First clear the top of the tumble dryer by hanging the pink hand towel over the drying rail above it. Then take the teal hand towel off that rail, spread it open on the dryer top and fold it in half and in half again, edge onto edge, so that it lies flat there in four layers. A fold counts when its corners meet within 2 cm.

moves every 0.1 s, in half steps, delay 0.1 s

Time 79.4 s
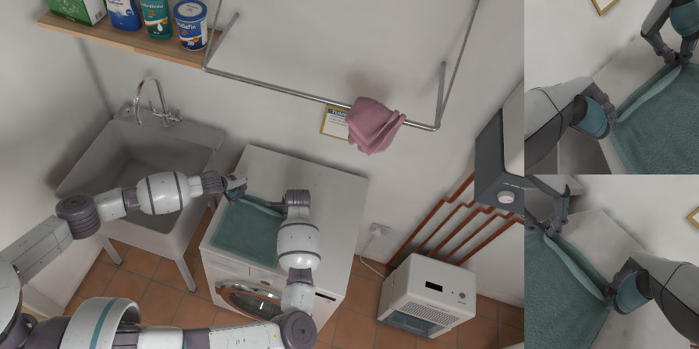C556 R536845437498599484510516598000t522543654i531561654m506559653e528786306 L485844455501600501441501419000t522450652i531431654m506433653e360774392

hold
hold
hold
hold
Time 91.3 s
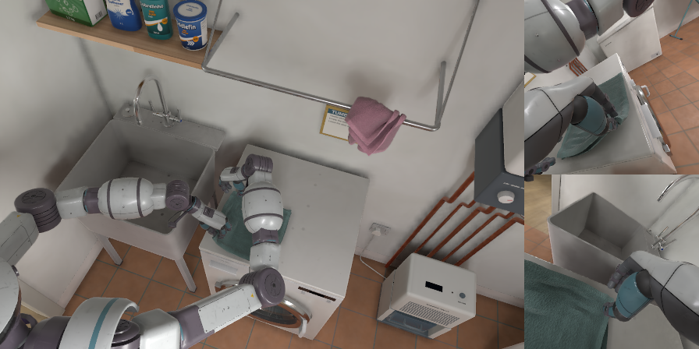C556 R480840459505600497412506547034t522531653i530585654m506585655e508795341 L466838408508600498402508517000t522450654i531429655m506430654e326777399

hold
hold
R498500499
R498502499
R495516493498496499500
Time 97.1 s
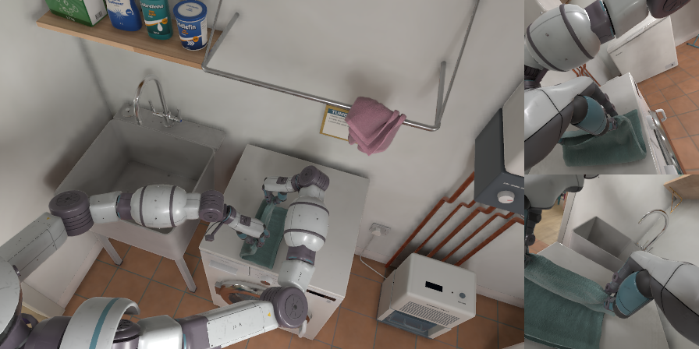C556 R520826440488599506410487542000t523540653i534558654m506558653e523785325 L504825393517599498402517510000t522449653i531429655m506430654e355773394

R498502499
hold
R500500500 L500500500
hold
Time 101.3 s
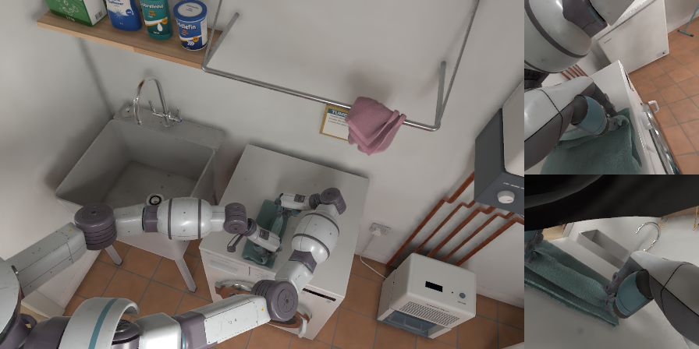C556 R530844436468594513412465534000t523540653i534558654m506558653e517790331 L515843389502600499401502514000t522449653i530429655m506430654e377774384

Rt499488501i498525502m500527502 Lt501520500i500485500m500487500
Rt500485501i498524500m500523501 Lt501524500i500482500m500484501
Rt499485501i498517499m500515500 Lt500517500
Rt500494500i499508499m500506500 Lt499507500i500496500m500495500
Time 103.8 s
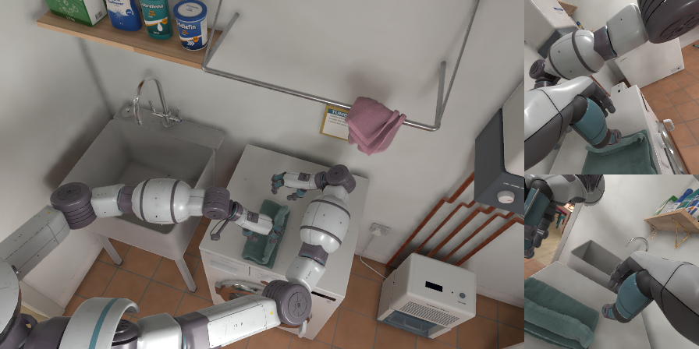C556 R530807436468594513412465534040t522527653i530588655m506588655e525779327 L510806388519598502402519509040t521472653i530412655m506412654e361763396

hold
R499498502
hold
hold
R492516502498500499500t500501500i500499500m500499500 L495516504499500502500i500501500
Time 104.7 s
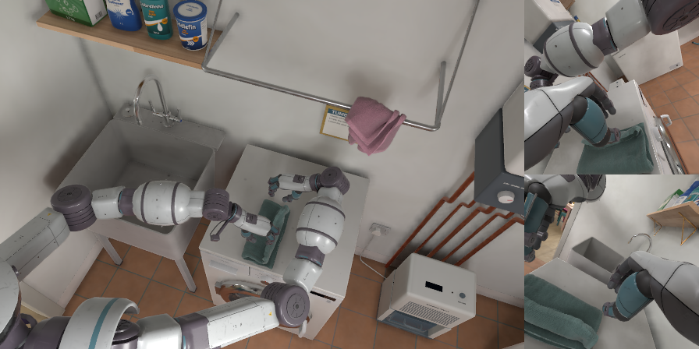C556 R526814437471595512412468535029t522533653i530583655m506582655e524782326 L508814390516599501402516508030t522468653i530418655m506417654e360765395

R468570507497500494500t500503500i500494500m500494500 L485570519500496509500t500491500i500506500m500505500e501518494
R474572506499500495500t500504500i500496500m500495500 L486572517501498507500t500497500i500505500m500505500e501518494
R476576502499500495500t500501499i500498499m500499499 L489572515499498506500t500501500i500501500m500501500e501524489
R484572500t500507498i500494498m500498499 L493570508500500504500t500497499i500504499m500503500
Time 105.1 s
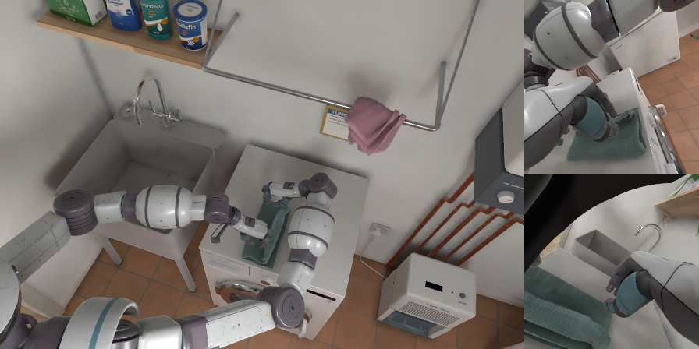C556 R520829439475596510410473535014t522540653i530574655m506574655e521788326 L504829394510600500401510507013t522459653i530426655m506425654e360770394

R491562500499502497500t500502500i500499500m500499500 L497562505500500504500t500499500i500501500m500501500
R494550499499500497500t500502500i500499500m500499500 L498550503i500502500
R496536500499500497500t500506498i500497499m500497499 L498536503501500503500t500496499i500503499m500502499
R497516501t500499500i500501500m500500501 L498516503t500501500i500500499m500501500
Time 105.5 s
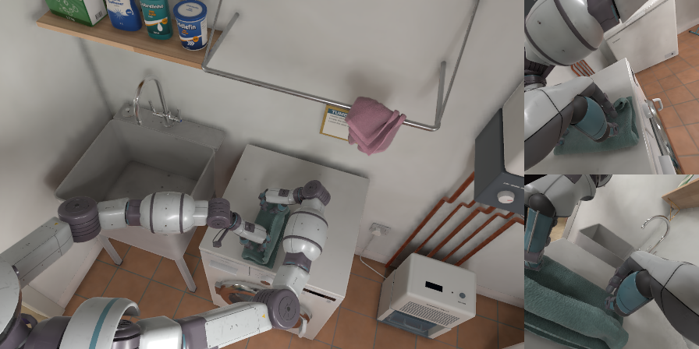C556 R518842439477597509410475536008t522543653i530572654m506573654e518793326 L504841395507600500400507506010t522458653i530428655m506427654e361776391

R498506499t499500500i500501500m500499500 Lt499500500i500498500m500499500
Rt500502500i500499500m500499500 L499500497
Rt501506499i500496499m500498499 Lt500500501i500499501
R503502499t500498501i500502501m500501500 L503502499
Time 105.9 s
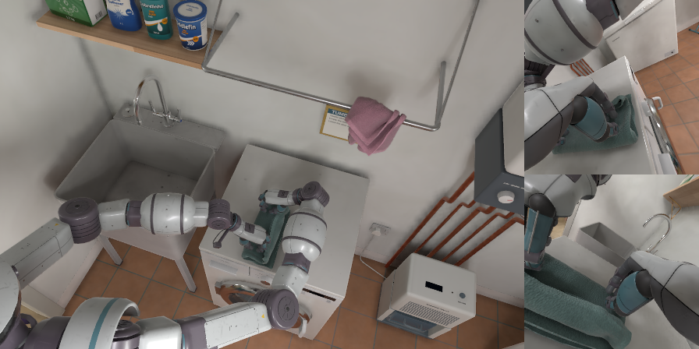C556 R518843438477597509410476536004t522546652i530570654m506572654e517793326 L503842395507600500400507507010t521458653i530427654m506426654e362777390

R512504495 L511504497499500497500
R523506492501500503500 L523506492501500494500
R531506490 L527508490501500494500
R531506490502500504500 L528506491501500494500
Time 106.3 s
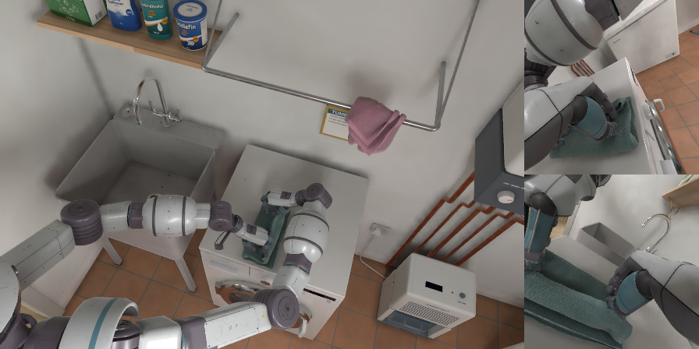C556 R521844437476597509410474536009t521544653i530573655m506573654e518793326 L507843394509600500401509507010t521457654i530427655m506426654e363778389

R531504490e508488502 L528504491500500491500e514506492
R531504490501500503500 L527504490500500491500
R531502490t500499500 L523504492502500492500
R529502489 L524500491502500492500
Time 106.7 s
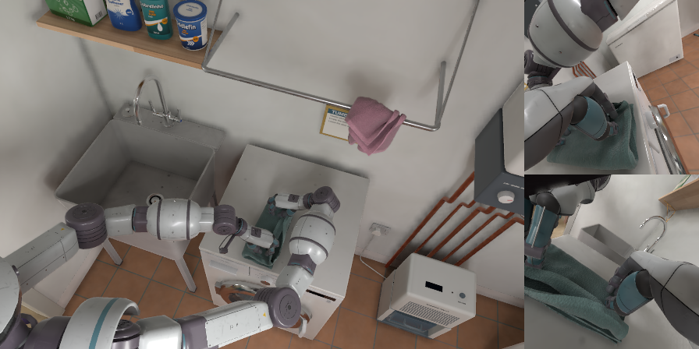C556 R527845435474596510411472536009t521544653i530573655m506573654e519791326 L512844392515599501401515507010t521457654i530427655m506426654e367779387

R522486494t500498501 L518486492501500494500
R511468497499500497500 L511468497500500496500
R499450502497500494500 L502450501
R494440503496500491500 L495440501
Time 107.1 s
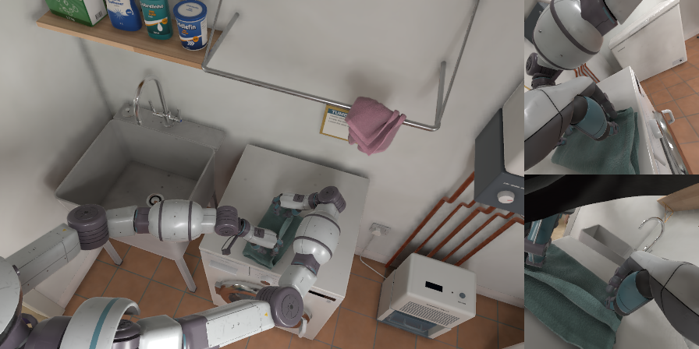C556 R531841434475596510411473536011t521542654i530573655m506573654e520789326 L516840391519598501402518507010t521457654i530427655m506426654e368780386

R493440505498500492500t500501499 L493440501
R494452503497500494500 L496452500e493472517
R496476502 L498476499
R499492502
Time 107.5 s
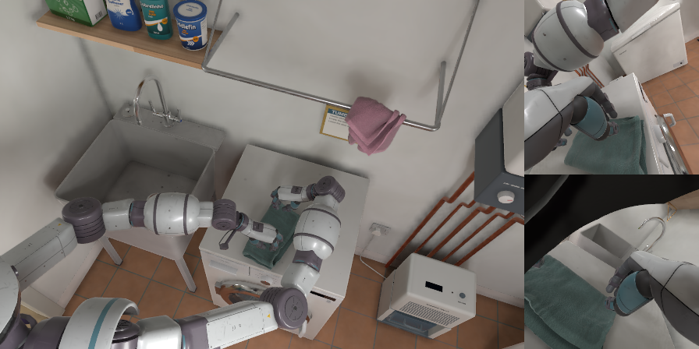C556 R530829435481598508409479536010t521543653i530573655m506573654e523785325 L515828391519598502402519507010t521457654i530427655m506426654e366774389

hold
hold
hold
hold
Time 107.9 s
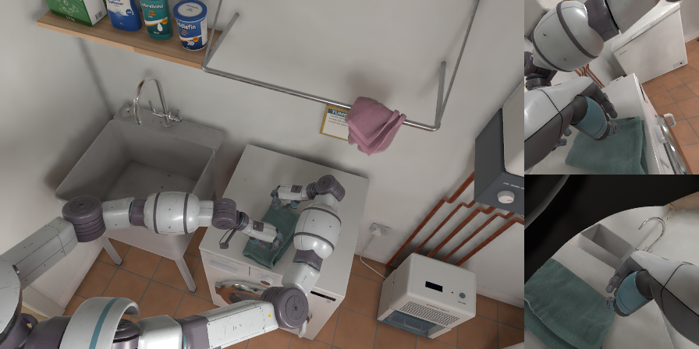C556 R530829435481598507409479536010t521543653i530573655m506573654e523785325 L515828391519598501402519507010t521457654i530427655m506426654e366774390

R517506491t500496500i500504500m500504500 L500500500
R534514480502502501500t500492500i500508500m500508500
R552520470502504501500t500489500i500510500m500510500
R557524464501506503500t500489500i500511500m500511500
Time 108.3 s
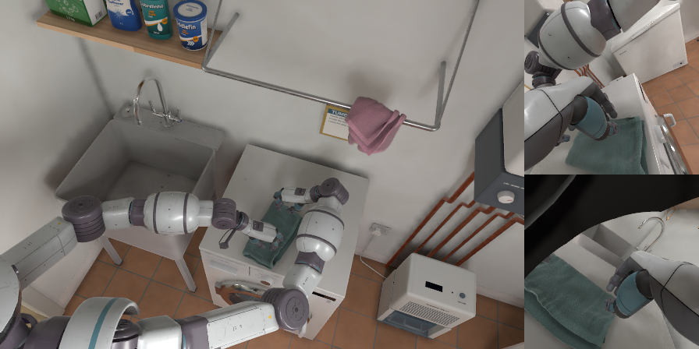C556 R534831432480598508410479537020t521538653i530578655m506579654e524785324 L515828391519598501402519507010t521457654i530427655m506426654e366774390

R557528464502506501500t500492500i500508500m500508500
R551538467500506500500
R538546478
R523548488500504500500e496502502
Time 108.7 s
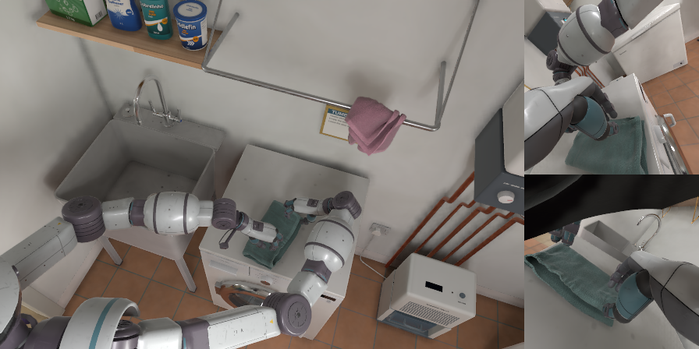C556 R546838425479597510412477541039t521529653i530588655m506588654e525784320 L515828391519598501402519507010t521457654i530427655m506426654e366774390

R510546494e495504504
R506538497e494506506
R500536500
R499530502
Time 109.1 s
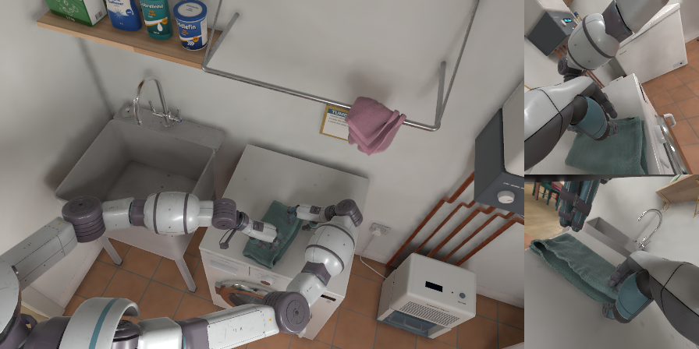C556 R548847424479597510412477542040t521528653i530588655m506588654e524785321 L515829391519598501402519507010t521457654i530427655m506426654e366773390

R499520502
Rt499498501
R497518501
R497518501499500502500
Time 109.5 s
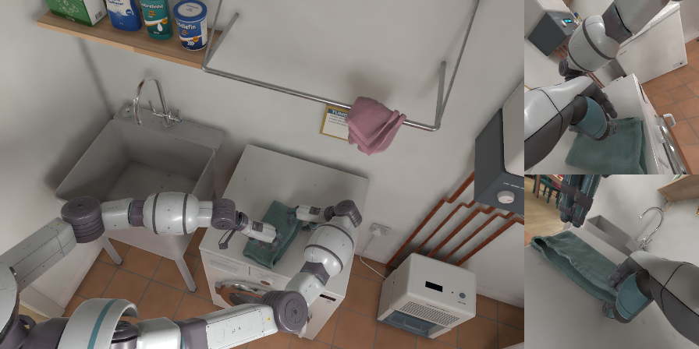C556 R549848424481598510412478542038t522530652i530588655m506589654e523786323 L514828391519598501402519507010t521457654i530427655m506426654e366774390

Rt499496501
hold
R496518502501500505500t500500501i500496500m500497500
R493516505503500506500t500502501i500495500m500495500
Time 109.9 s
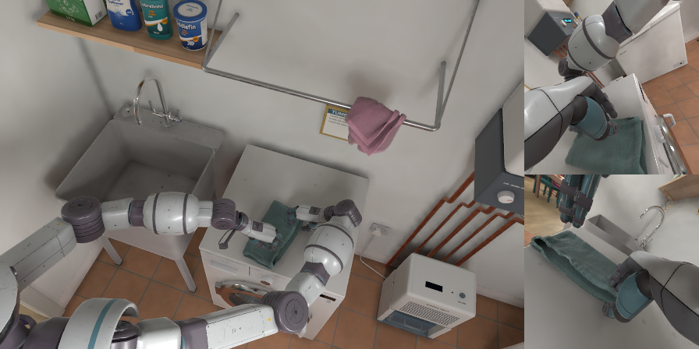C556 R549848424481598509412479542038t521530653i530588655m506589654e524786322 L514828391519598501402519507010t521457654i530427655m506426654e366774390

R490516506504500509500i500495500
R488516505504500509500t500504500i500495500m500495500
R490518506504500509500t500505500i500495500m500495500
R490516506504500509500i500495500m500496500
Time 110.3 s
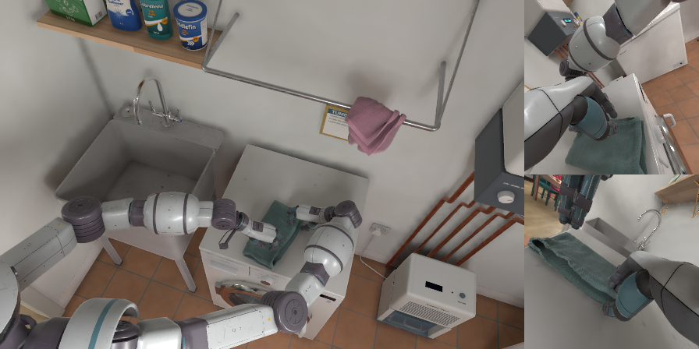C556 R548848424478597511413475542030t521532653i530582655m506583654e523786322 L515828391519598501402519507010t521457654i530427655m506426654e366774390

R491516504505500512500t500503500i500495500m500495500
R491516504505500512500t500503500i500495500m500496500
R491514504504500509500t500503500i500495500m500496500
R490514506503500506500i500494500m500496500
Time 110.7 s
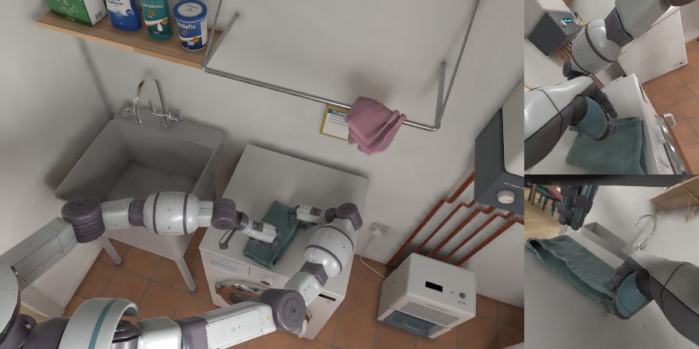C556 R546848425472595514415469541018t522538652i530576655m506577654e522787324 L515828391519598501402519507010t521457654i530427655m506426654e366774390

R491512504501500505500t500502501i500494500m500496501
R491510504i500494500m500496501
Rt500502501i500494500m500496501
Rt500504500i500493499m500495500
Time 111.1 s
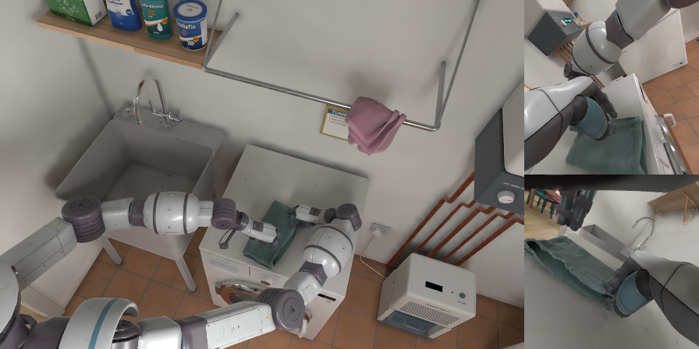C556 R545848425470594515415466541009t522541653i530570655m506571655e521788325 L515828391519598501402519507010t521457654i530427655m506426654e366774390

Rt500505500i500492499m500494500
Rt499505500i500493499m500494500
R497506501t499505500i500498499m500497499
R492498502t500506498i500494498m500497498
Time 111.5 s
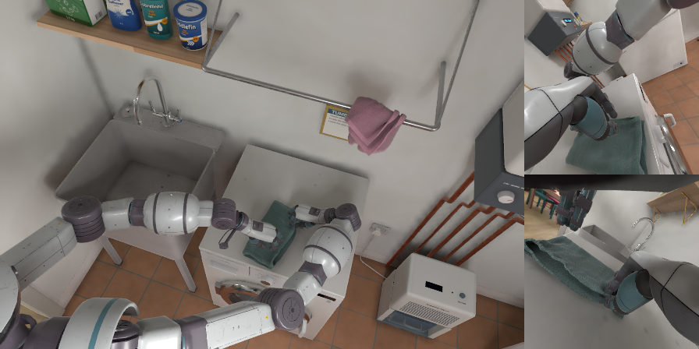C556 R545848426469594515415466541002t522543654i530565656m506567656e521788325 L515828391519598501402519507010t521457654i530427655m506426654e366773390

R489486503t501517495i499487496m500493497
R486476504t502527490i499482493m501490496
R486468504t503530489i499481492m501491496
R485468503
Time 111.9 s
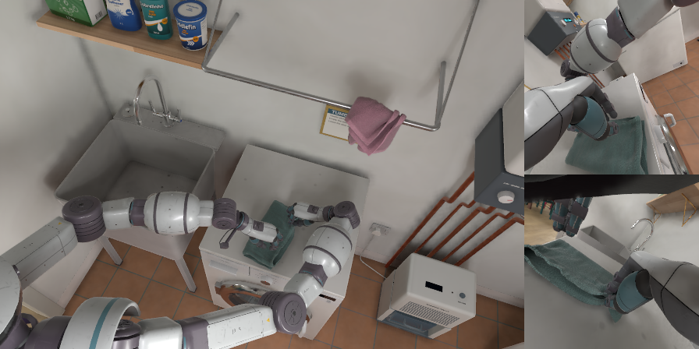C556 R543844426470594515415466541000t522545654i532562655m506563654e522789322 L515828392519598501402519507010t521457654i530427655m506426654e366774390

R489476503m500493497
hold
Rt505529489i503481492
R500502500m501493497
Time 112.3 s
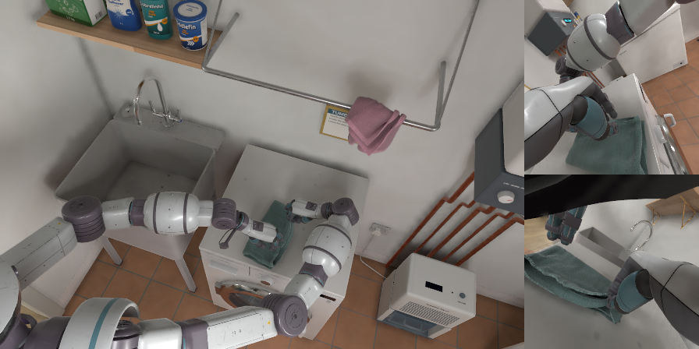C556 R541840427470594515415466541000t519544654i525562654m506562653e523788320 L515828391519598501402519507010t521457654i530427655m506426654e366773390

hold
L500500500
hold
R495496501
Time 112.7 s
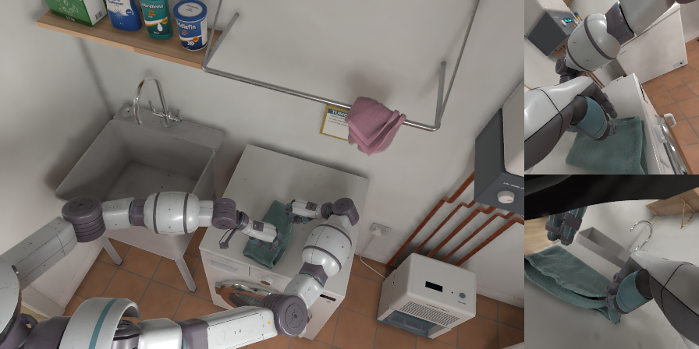C556 R541840427469594515415466541000t521544654i532559654m506562654e523788320 L515828391519598501402519507010t521457654i530427655m506426654e366773390

R483484506498500496500
R470470508497500494500
R462464510498500492500
R459464511496498491500
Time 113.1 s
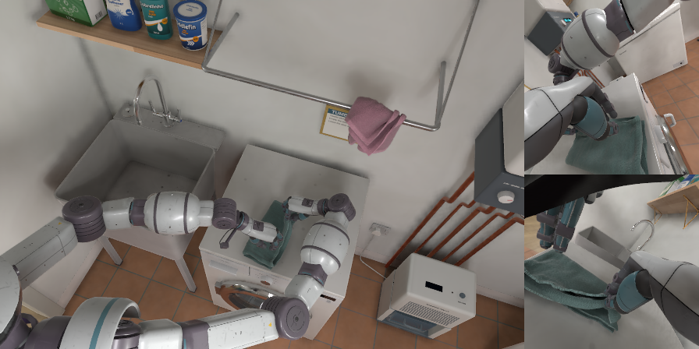C556 R537836428473595513414469542000t521544654i532559654m506561654e524788318 L515828392519598501402519507010t521457654i530427655m506426654e366773390

R459466516495500493500
R461468517495500493500e509488496
R464474514495500493500
R472478512497500494500
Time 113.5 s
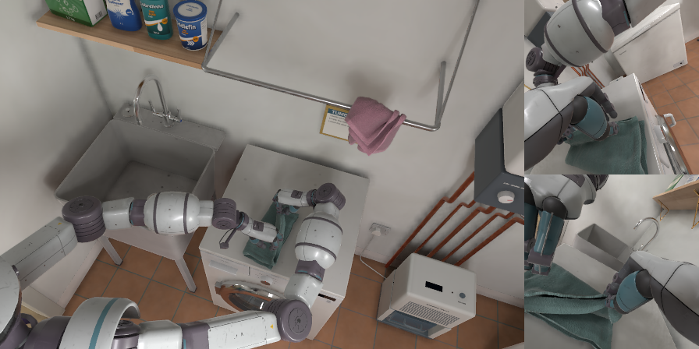C556 R528829431479597510412477542000t521544654i532559653m506561654e525786316 L515828391519598501402518507010t521457654i530427655m506426654e366774390

hold
R496498502
R500502500
hold
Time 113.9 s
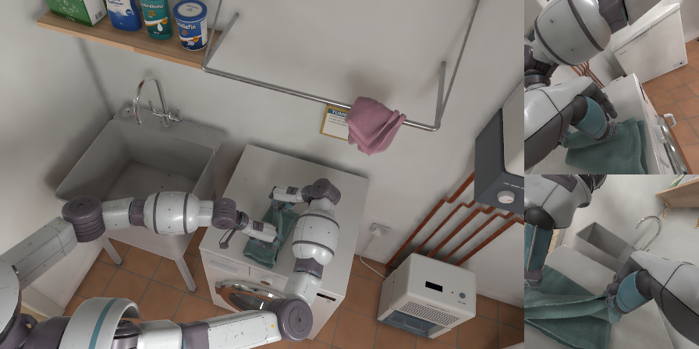C556 R525827432481598509412479543000t521544654i532559653m507561654e526785316 L515828391519598501402519507010t521457654i530427655m506426654e366774390

hold
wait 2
L510512494498502499500t500501500i500499500
L520524489498504499500t500504500i500496500m500496500
L525532484497504501500t500508500i500492500m500493500
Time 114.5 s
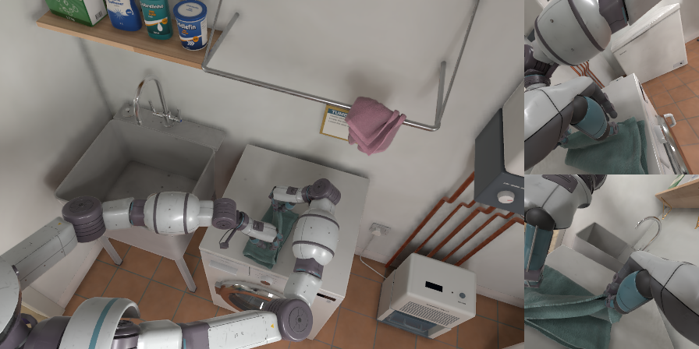C556 R525827432481598509412479543000t521544654i532559653m507561654e526785316 L515829391519598501402519507010t521457654i530427655m506426654e367774389

L526530483497504501500t500510500i500490500m500490500
L521532487498506499500t500511500i500489500m500489501
L518530489498506499500
L510530494m500496500
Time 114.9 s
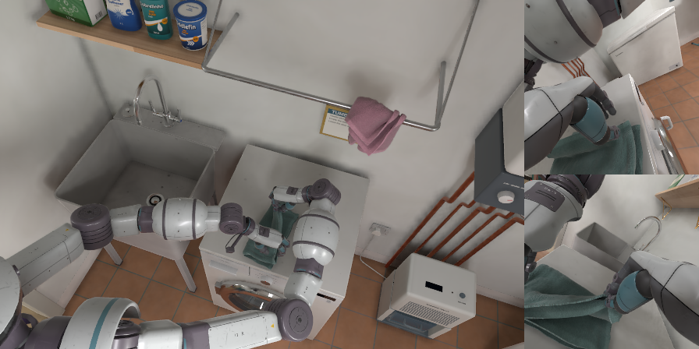C556 R526827432481598509412479543000t521544654i532559653m506561654e526785316 L521836388519598498402519511031t521468654i530416655m506416654e373778384

L507528495
L504528498
L501528498e504506493
L500528500
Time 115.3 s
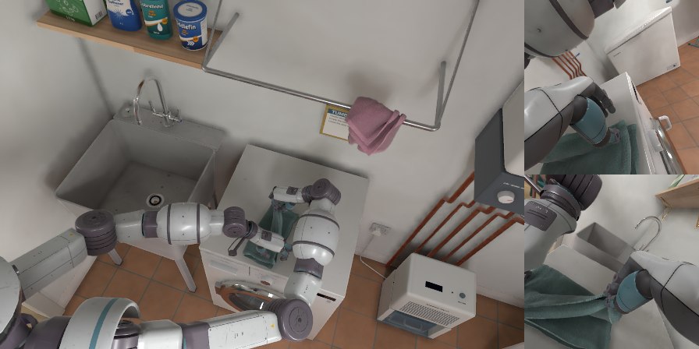C556 R526827432481598509412479543000t521544654i532559653m507561654e526785316 L523842387519598497403519512039t521472654i530412655m506412655e375781381

L500522500
L498516499
Lt500501500
hold
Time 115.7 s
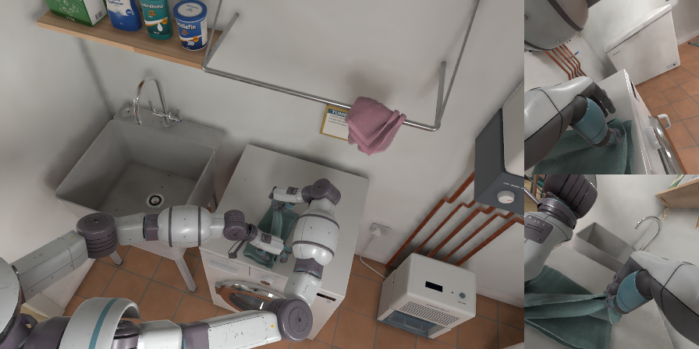C556 R525827432481598509412479542000t521544654i532559653m507561654e526785316 L522846387519598497403519512038t521471653i530412655m506412655e376782380

Lt501502500
Lt501498500i500502500m500502500
L496504502499500497500t501495500i500506500m500505500
L492504502500500496500m500505500
L489504503499500493500t500496500i500506500m500505500
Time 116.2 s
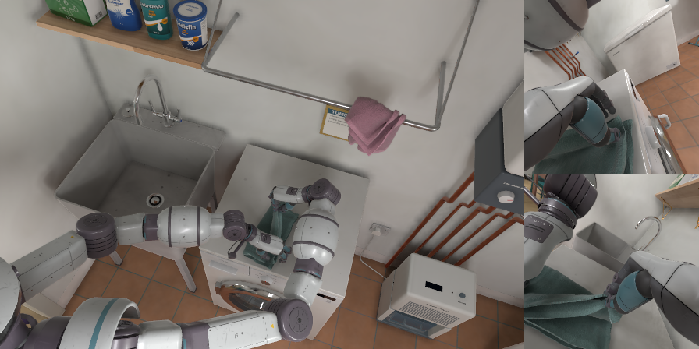C556 R525827432481598509412479543000t521544654i532559653m507561654e526785316 L522846387519598497403520512032t521468653i530416655m506415655e376782380

L490504501499500493500t500497500i500506500m500505500
L493504501499500493500t500497500i500506500m500505500
L493504501498500492500i500506500m500505500
L493504501498500492500t500498501i500506500m500505500
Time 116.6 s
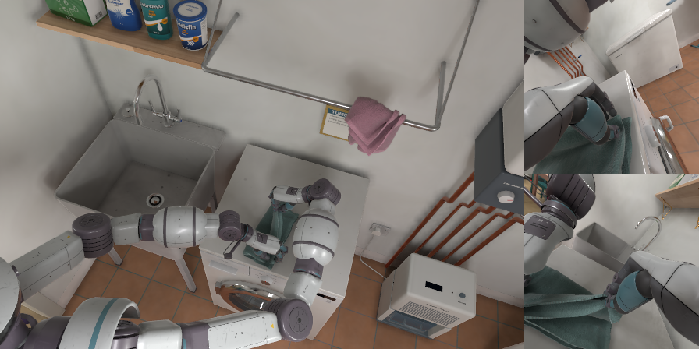C556 R525827432481598509412479543000t521544654i532559653m507561654e526785316 L520846387524597497404524512020t522463653i530423655m506421655e371785381

L490504501499500490500t500498501i500506500m500505500
L492504502t500497501i500506500m500505500
L492506502499500495500t500496500i500507500m500505500
L496506500t500496500i500507499m500506500
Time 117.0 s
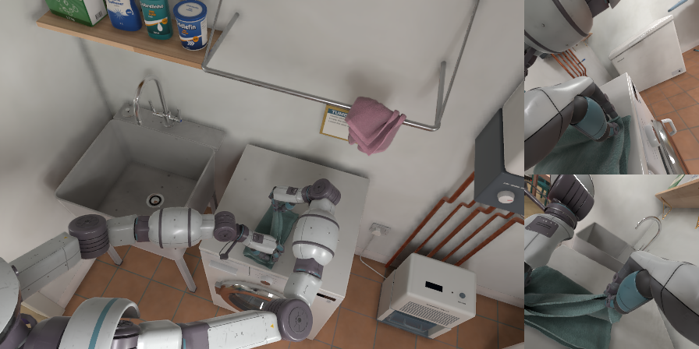C556 R525827432481598509412479543000t521544654i532559653m507561654e526785316 L519846387529596497405529511008t522457653i530430655m506427655e367788382

Lt500496500i500508499m500506500
L497504501t500496500i500507498m500506499
L497502501t500495500i500507499m500506500
L496490502501500503500t500494500i500503499m500506500
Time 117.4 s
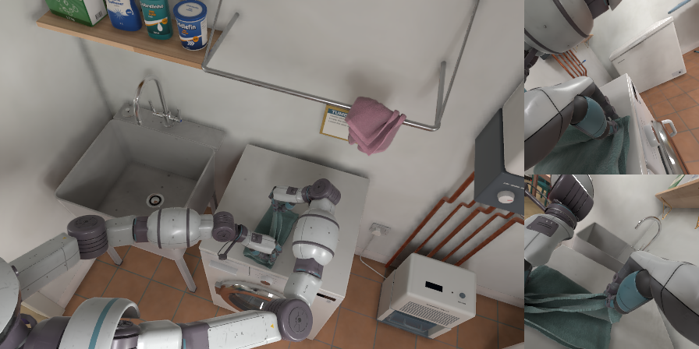C556 R525827432481598509412479542000t521544654i532559653m507561654e526785316 L518846387530595496405531511001t521455654i530434656m506433655e366789382

L494474503501500507500t501498500m500503500
L489460503501500510500t502487496i499511496m500504497
L490456501501500510500t503477492i498518494m501507496
L493472501t503470488i498523491m501509495
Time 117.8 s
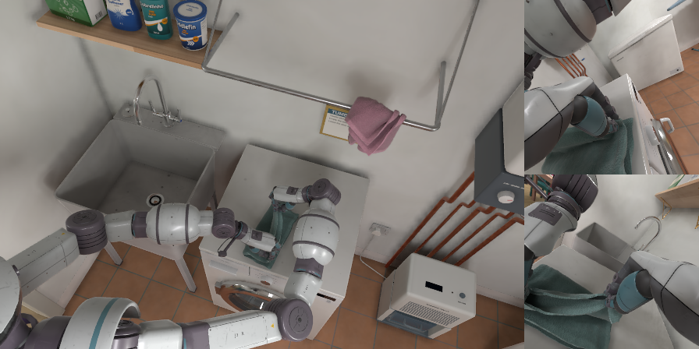C556 R526827432481598509412479543000t521544654i532559653m507561654e526785316 L516840388525597497404526511000t521453654i530434656m505437654e365785384

hold
L499500502
Le500492504
hold
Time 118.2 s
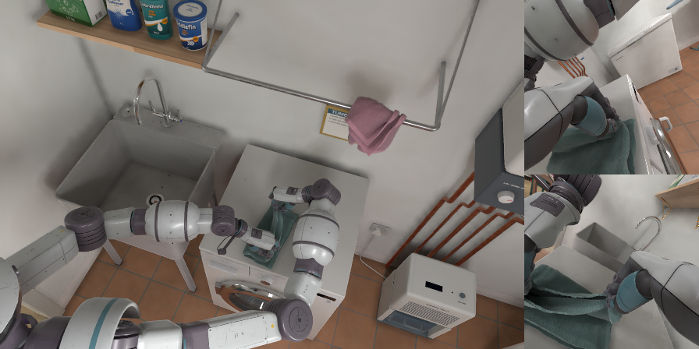C556 R526827432481598509412479543000t521544654i532559653m507561654e526785316 L516838388524597497404524511000t521453654i531437655m506439654e365783386

hold
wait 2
R500500500
hold
R502496501 L496490500501500503500
